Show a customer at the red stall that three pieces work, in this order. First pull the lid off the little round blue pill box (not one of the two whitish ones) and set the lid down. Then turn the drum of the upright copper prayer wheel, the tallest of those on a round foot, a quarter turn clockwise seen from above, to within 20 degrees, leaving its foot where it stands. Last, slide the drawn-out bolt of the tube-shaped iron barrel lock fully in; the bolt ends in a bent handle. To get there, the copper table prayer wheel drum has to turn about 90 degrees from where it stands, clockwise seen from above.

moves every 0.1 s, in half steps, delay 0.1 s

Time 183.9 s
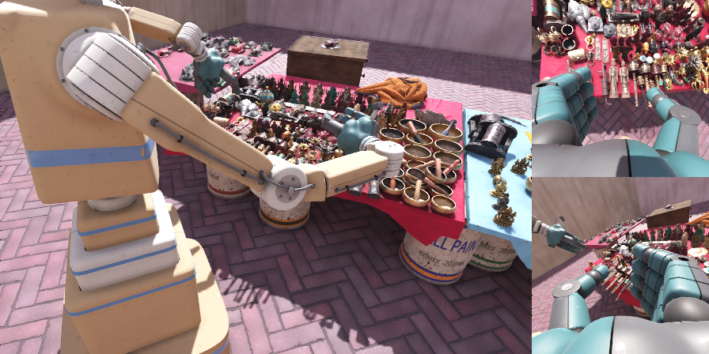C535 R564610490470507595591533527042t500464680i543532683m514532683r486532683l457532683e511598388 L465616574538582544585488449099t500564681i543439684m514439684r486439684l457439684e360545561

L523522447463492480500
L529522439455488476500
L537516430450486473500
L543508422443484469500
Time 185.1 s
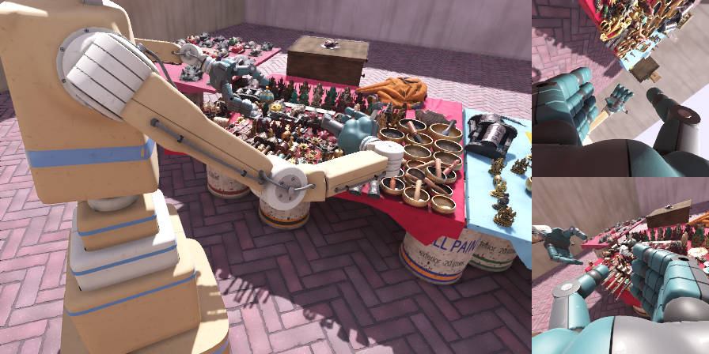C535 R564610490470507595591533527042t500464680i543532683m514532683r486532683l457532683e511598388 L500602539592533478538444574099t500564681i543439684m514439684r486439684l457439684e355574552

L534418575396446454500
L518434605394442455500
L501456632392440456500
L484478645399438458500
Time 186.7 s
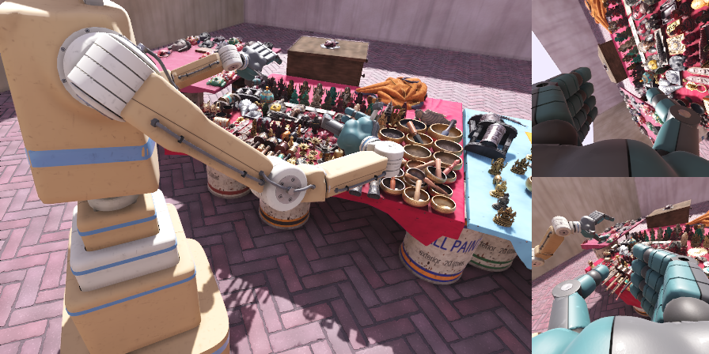C535 R564610490470507595591533527042t500464680i543532683m514532683r486532683l457532683e511598388 L507607609546544577453586480099t500564681i543439684m514439684r486439684l457439684e399605541

L530546453450494507500
L527536450454496508500
L524528449461498508500
L521520452466500506500
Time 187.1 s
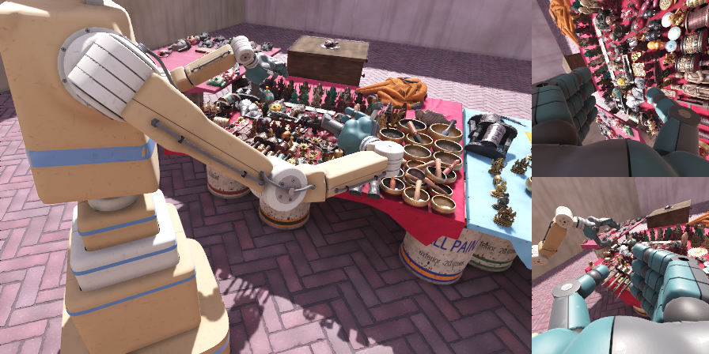C535 R564610490470507595591533527042t500464680i543532683m514532683r486532683l457532683e511598388 L513617599541570559449571451099t500564681i543439684m514439684r486439684l457439684e411602542

L518514455470502505500
L514508462476502505500
L510502470483502505500
L506500477489500504500
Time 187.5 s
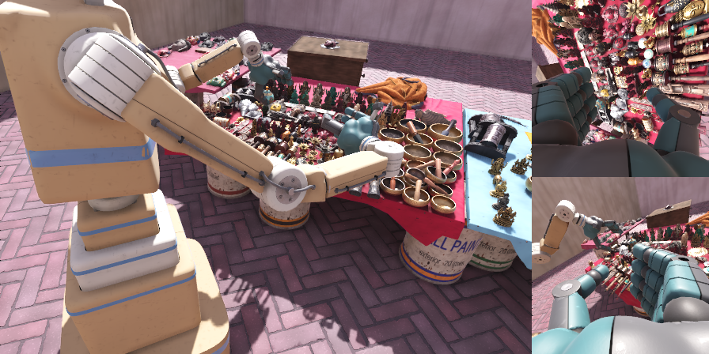C535 R564610490470507595591533527042t500464680i543532683m514532683r486532683l457532683e511598388 L516620590538581545446559440099t500564681i543439684m514439684r486439684l457439684e417600542

L502498487
hold
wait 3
L498494499
L497492497
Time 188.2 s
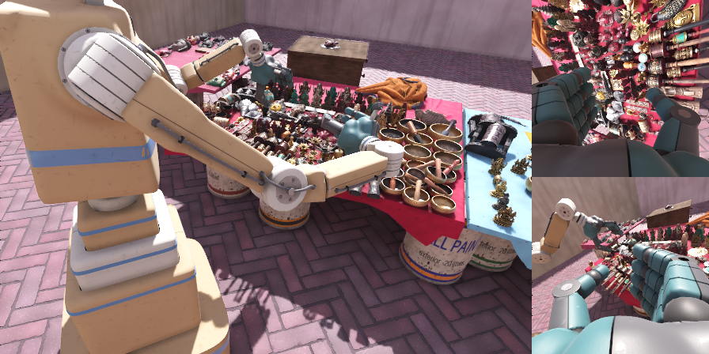C535 R564610490470507595591533527042t500464680i543532683m514532683r486532683l457532683e511598388 L517621589538582543446557438099t500564681i543439684m514439684r486439684l457439684e418600542

L497492497
hold
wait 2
R497504497e507498508 L498504499e508506500
R497520497e509514508 L498518499e508520500
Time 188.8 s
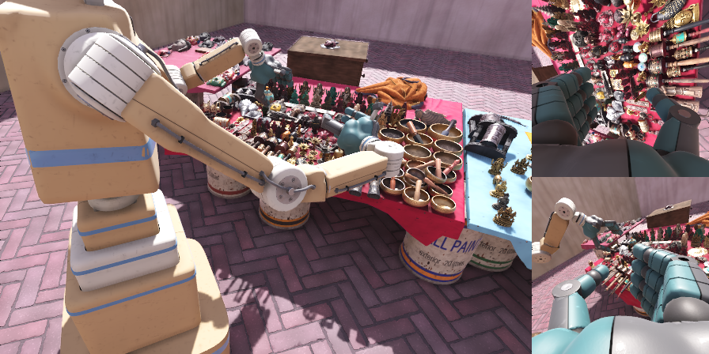C535 R564610490470507595591533527042t500464680i543532683m514532683r486532683l457532683e511599388 L517620589538582543446557438099t500564681i543439684m514439684r486439684l457439684e418601542

R497536497501500502500e509532508 L499536498498500501500e509536501
R498548499e509542508 L499548498e509546501
R498552499e509544508 L499552498e506550500
R497542497500500500500e508544506 L499542496e507546502
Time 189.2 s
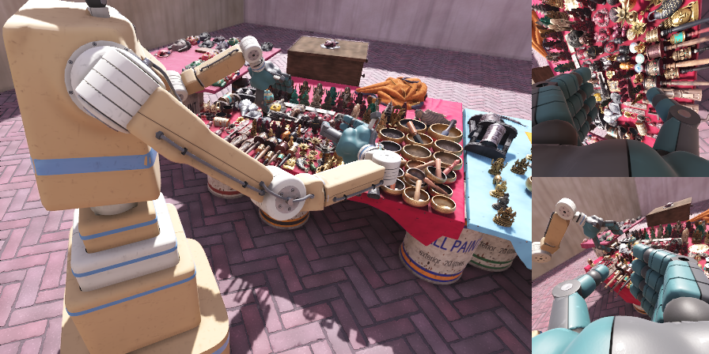C535 R564620490470506595590534527042t500464680i543532683m514532683r486532683l457532683e511609388 L516630589537583543446557438099t500564681i543439684m514439684r486439684l457439684e417610543

R497536497e509544503 L497536497e507542504
R497536497e509544503 L498534499e507542504
R498536499e507544504 L498536501e510542505
R499534498e509544503 L500534500e510542505
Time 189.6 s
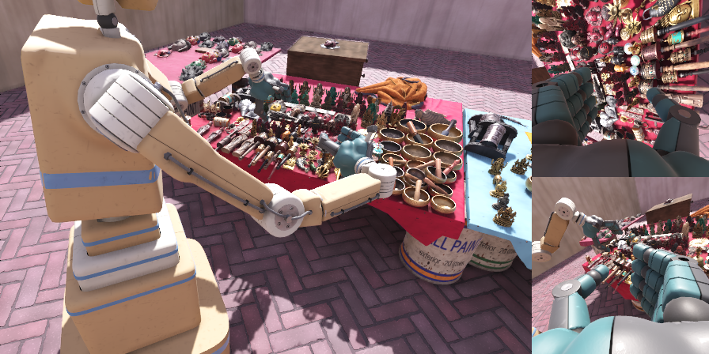C535 R564629490469507595590534527042t500464680i543532683m514532683r486532683l457532683e511621387 L516640589537582543446557438099t500564681i543439684m514439684r486439684l457439684e416619545

R499534498e509544503 L499532498e510542505
R497532497e509546503 L499532498e509540508
R497524497e509546501 L499524498e509538510
R499510498501500498500e509534501 L499510498e510526512
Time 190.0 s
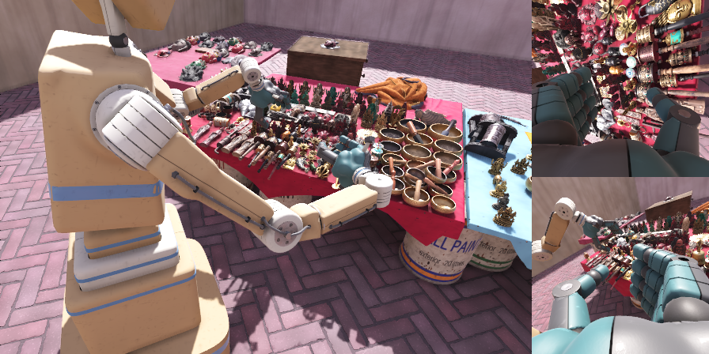C535 R564637490469507595590534527042t500464680i543532683m514532683r486532683l457532683e512632386 L516648589537582543446557438099t500564681i543439684m514439684r486439684l457439684e416627547

R499498498 L499496498502500499500
R498492499
hold
hold
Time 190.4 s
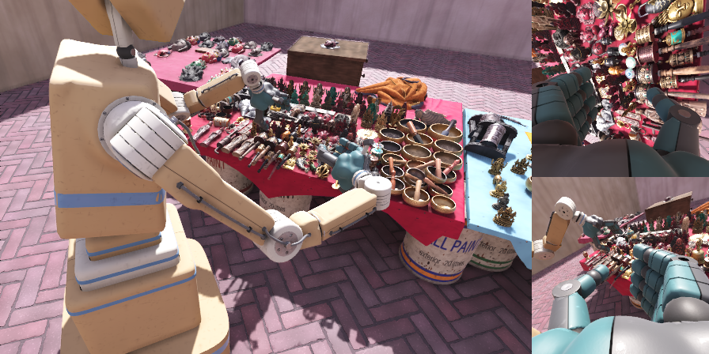C535 R564637490469507595591533527042t500464680i543532683m514532683r486532683l457532683e512634385 L517648589538582543446558438099t500564681i543439684m514439684r486439684l457439684e416628549

hold
L497514497
L497532497
L498550494
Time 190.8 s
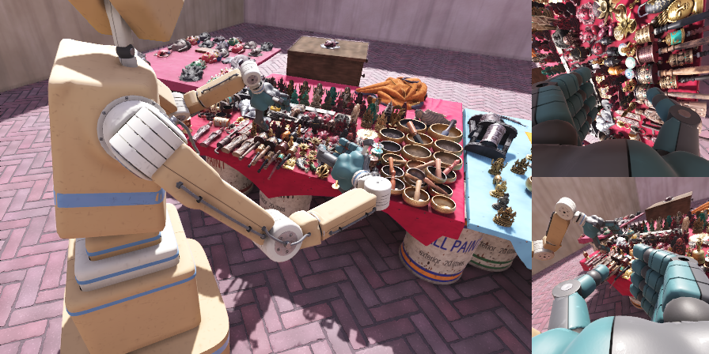C535 R564638490469506595591533527042t500464680i543532683m514532683r486532683l457532683e512634385 L516651589538582543446557438099t500564681i543439684m514439684r486439684l457439684e416630547

L498554494
L498556492
L498552494
L499542496
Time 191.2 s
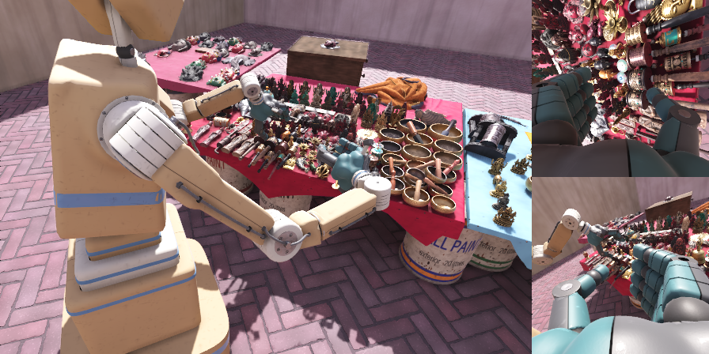C535 R564638490469507595591533527042t500464680i543532683m514532683r486532683l457532683e512634385 L517663588537582543446557438099t500564681i543439684m514439684r486439684l457439684e414636541

L497528497
L498520499
L498516499
L496510499
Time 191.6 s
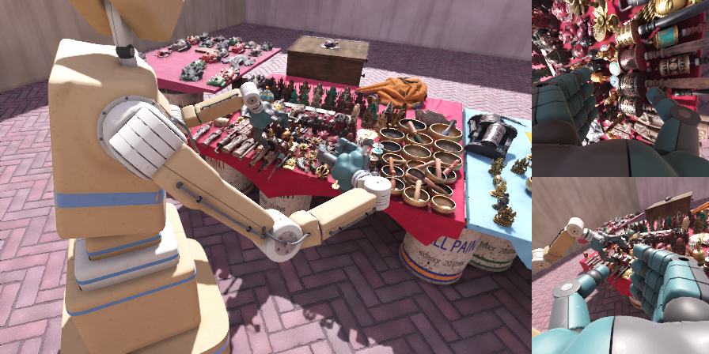C535 R564638490469507595591533527042t500464680i543532683m514532683r486532683l457532683e512634385 L517670588538582543446557438099t500564681i543439684m514439684r486439684l457439684e414638539

L490506503t500501499
L489500505
L487498506
L487498504t500502499
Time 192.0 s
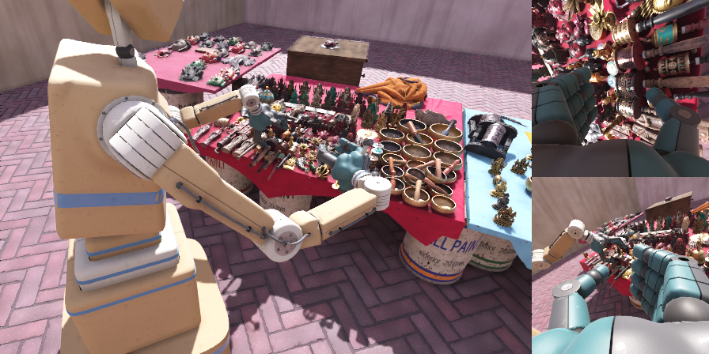C535 R564638490469506595591533527042t500464680i543532683m514532683r486532683l457532683e512634385 L515671588537582543446557438098t500563681i543439684m514439684r486439684l457439684e412638539

L489498504
L492496502500502500500t500503500
Lt500504500
hold
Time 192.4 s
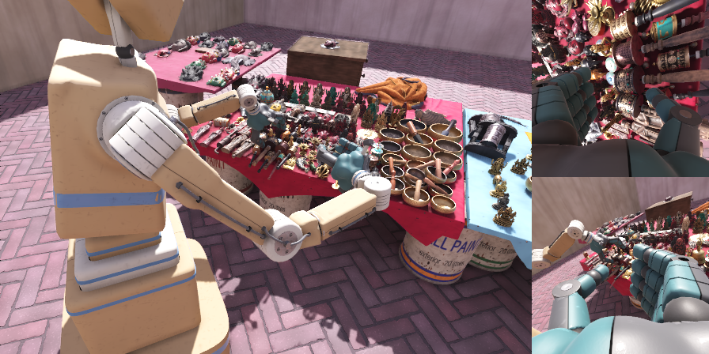C535 R564638490469506595591533527042t500464680i543532683m514532683r486532683l457532683e512634385 L513671589538582543446557438098t500563680i543439684m514439684r486439684l457439684e410637540

hold
hold
hold
L493498498t500503500
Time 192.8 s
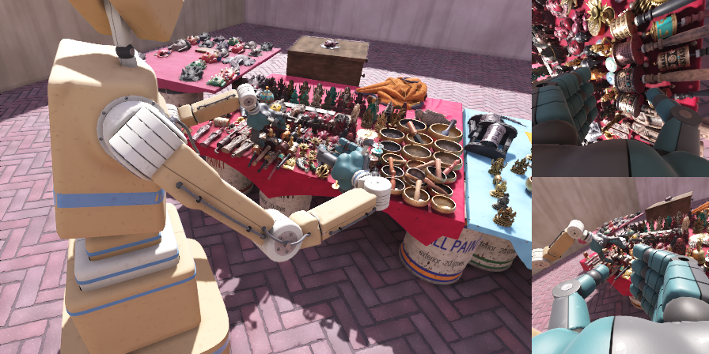C535 R564638490469506595591533527042t500464680i543532683m514532683r486532683l457532683e512634386 L513671589538582543446557438099t500564680i543439684m514439684r486439684l457439684e410637540

L489496499t500504500
L492482500
L501466502
L509452503t500501500
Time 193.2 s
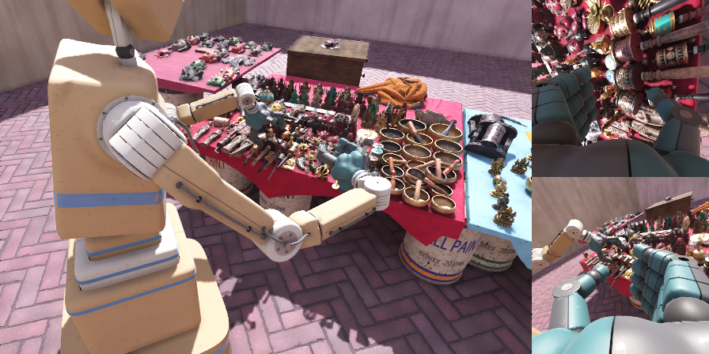C535 R564638490469507595591533527042t500464680i543532683m514532683r486532683l457532683e512634385 L512669590538582543446557438101t500566680i543439684m514439684r486439684l457439684e409636542

L516452510t500499500
L533466532t500498500
L545482553
L553492563
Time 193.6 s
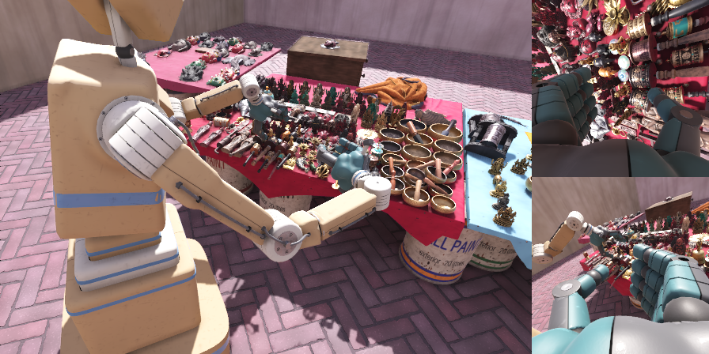C535 R564638490470507595591533527042t500464680i543532683m514532683r486532683l457532683e512634385 L519662596538582542445557438101t500566680i543439684m514439684r486439684l457439684e417631546

L555494563
L554496559
L545504551
L528516531
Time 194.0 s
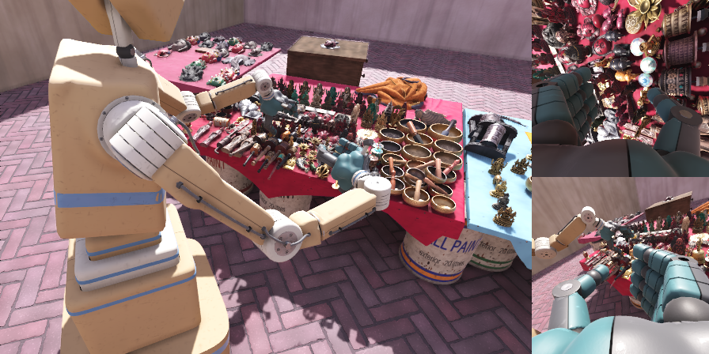C535 R564638490470507595591533527042t500464680i543532683m514532683r486532683l457532683e512634385 L530663609537583542445556438100t500565680i543439684m514439684r486439684l457439684e431624547

L514526510
L503526497
L496520493
L492510488
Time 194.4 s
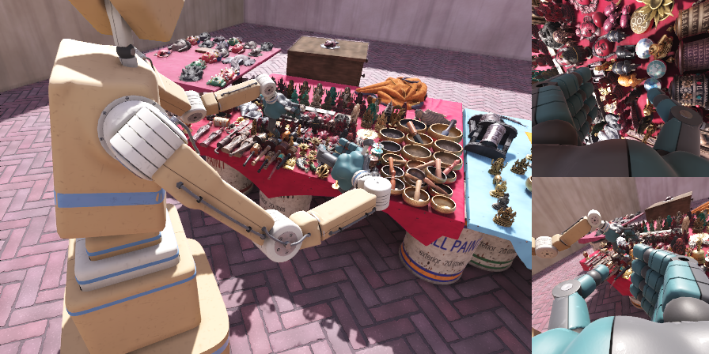C535 R564638490469507595591533527042t500464680i543532683m514532683r486532683l457532683e512634385 L532669611538582542445557438100t500565680i543439684m514439684r486439684l457439684e432626545

L491500484
L490496482
L489498485
L491496484
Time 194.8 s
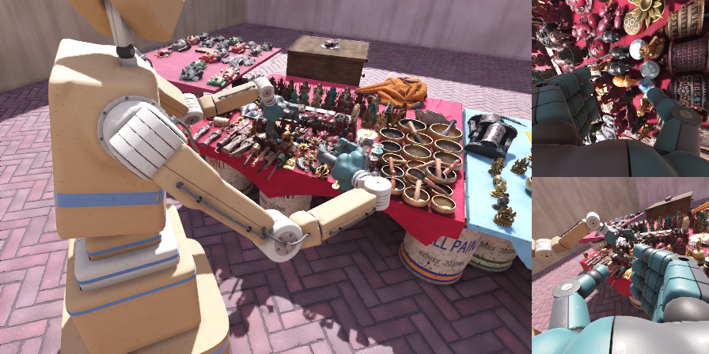C535 R564638490469506595591533527042t500464680i543532683m514532683r486532683l457532683e512634385 L530669608538582543446557439100t500565680i543439684m514439684r486439684l457439684e429628545

L490496486t500499500
L493496490
hold
hold
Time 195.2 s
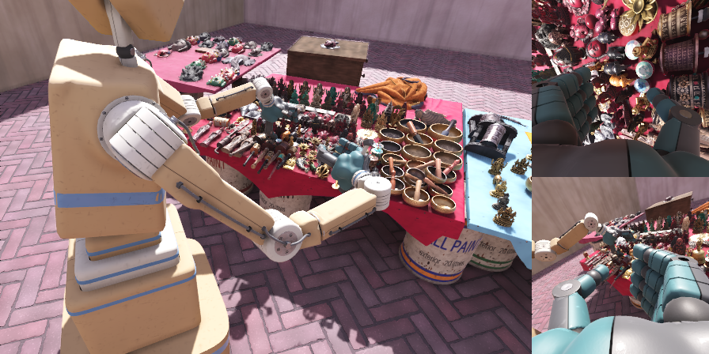C535 R564638490469506595591533527042t500464680i543532683m514532683r486532683l457532683e512634385 L529669606538582543446557438099t500564680i543439684m514439684r486439684l457439684e428629544

hold
L494496494
L488494489
L482496489t500501500
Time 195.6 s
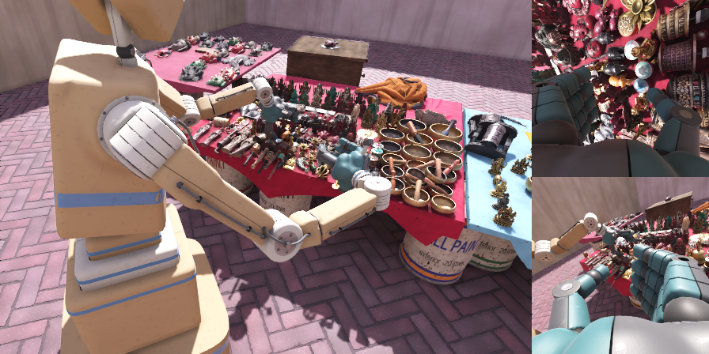C535 R564638490469506595591533527042t500464680i543532683m514532683r486532683l457532683e512634385 L528669605538582543446557438099t500564680i543439684m514439684r486439684l457439684e427629544

L481496493
L479498500
L479496506
L478498509
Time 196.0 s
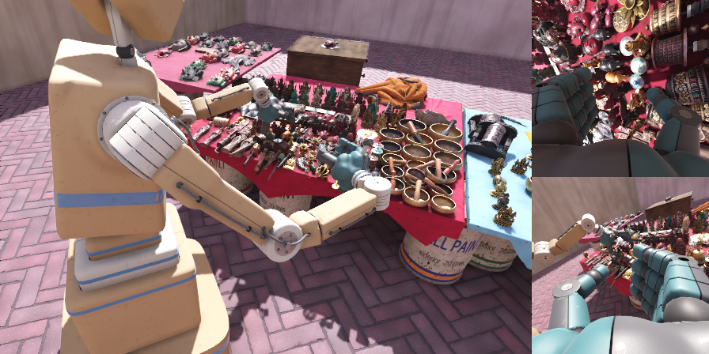C535 R564638490469506595591533527042t500464680i543532683m514532683r486532683l457532683e512634385 L524670605538582543445557438099t500564680i543439684m514439684r486439684l457439684e422630545

L482498510501498498500
L485498507
L485498507500500500500
hold
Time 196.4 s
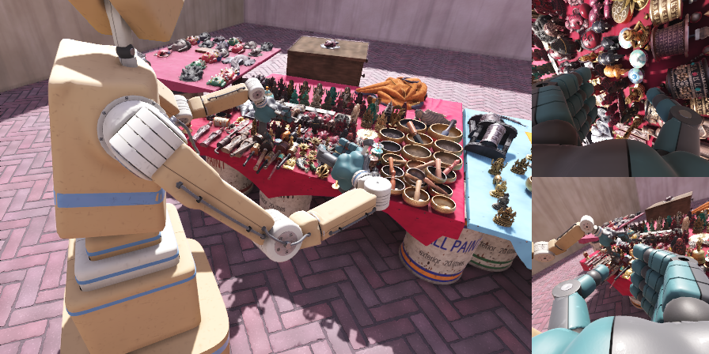C535 R564638490469506595591533527042t500464680i543532683m514532683r486532683l457532683e512634385 L520670607538582543446558438099t500564680i543439684m514439684r486439684l457439684e419629546

hold
hold
L503496491
L512494484
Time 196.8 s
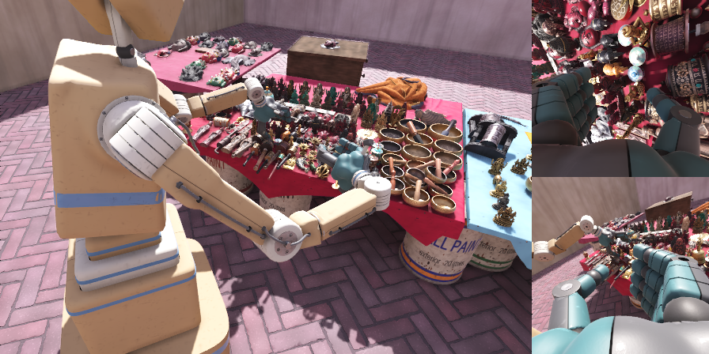C535 R564638490469507595591533527042t500464680i543532683m514532683r486532683l457532683e512634385 L520670606538582543446557438099t500564680i543439684m514439684r486439684l457439684e419630546

L516492483
L517492487
L515494487
L514494490
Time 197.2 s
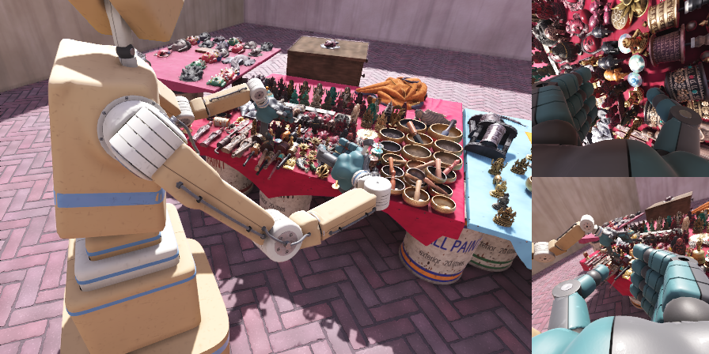C535 R564638490469507595591533527042t500464680i543532683m514532683r486532683l457532683e512634385 L524670604538582543446557438099t500564680i543439684m514439684r486439684l457439684e422630545

L508494493
hold
hold
hold
L504482501t500495500i500505500m500505500r500505500l500505500
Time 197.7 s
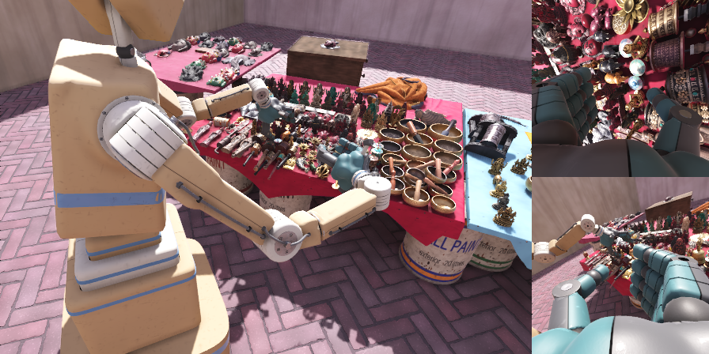C535 R564638490469507595591533527042t500464680i543532683m514532683r486532683l457532683e512634385 L525669603538582543446557438099t500564680i543439684m514439684r486439684l457439684e423631544

L507470504t500489500i500510500m500510500r500510500l500510500
L510466505495504497500t500488500i500511500m500511500r500511500l500511500
L506472505488510495500t500488500i500511500m500511500r500511500l500511500
L503480503485512492500t500488500i500512500m500512500r500512500l500512500
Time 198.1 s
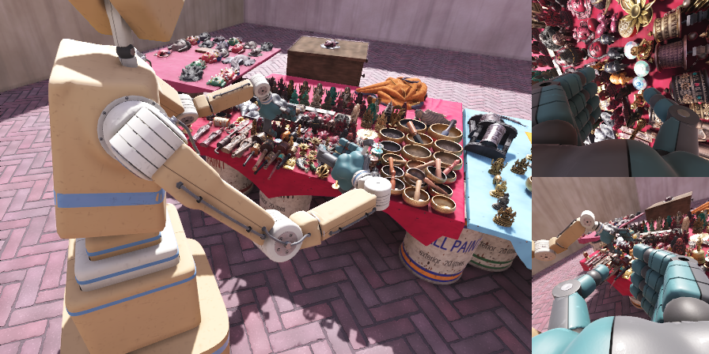C535 R564638490469506595591533527042t500464680i543532683m514532683r486532683l457532683e512634385 L527664604541583538445556438080t500555680i543449684m514449684r486449684l457449684e424627547

L499490498483514491500t500488500i500512500m500512500r500512500l500512500
L499496496481516491500t500488500i500512500m500512500r500512500l500512500
L499496498481516491500t500488500i500513500m500513500r500513500l500513500
L499496498483514491500t500488500i500513500m500513500r500513500l500513500
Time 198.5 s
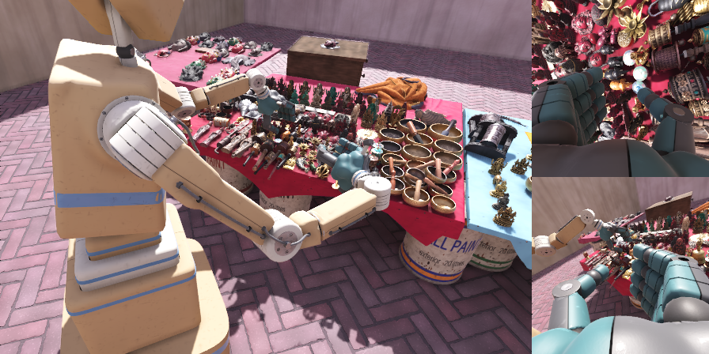C535 R564638490469506595591533527042t500464680i543532683m514532683r486532683l457532683e512634385 L528664604549584521441550437055t500543681i543463684m514463684r486463684l457463684e421622552

L499496496483514493500t500488500i500511500m500511500r500511500l500511500
L497496497481514493500t500489500i500506500m500506500r500506500l500506500
L499494496481516491500t500494500i500504500m500504500r500504500l500504500
L499494498483516491500t500495500
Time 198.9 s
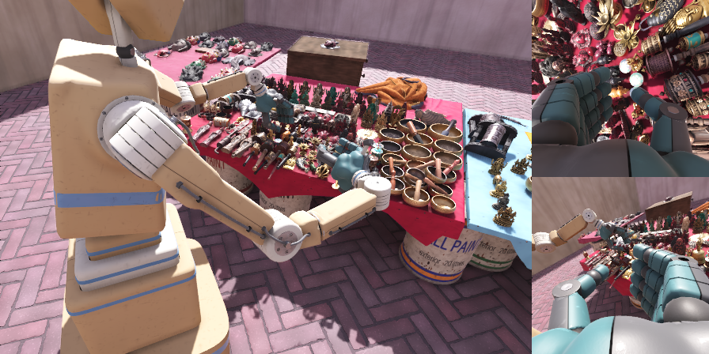C535 R564638490469507595591533527042t500464680i543532683m514532683r486532683l457532683e512634385 L528664603555583504436545437033t500532681i543473684m514473684r486473684l457473684e421618555

L499496498483514493500t500496499i500503499m500503499r500503499l500503499
L499500496483512493500t500497500i500501500m500501500r500501500l500501500
L499504496485512492500
L499508498490508495500t500499500
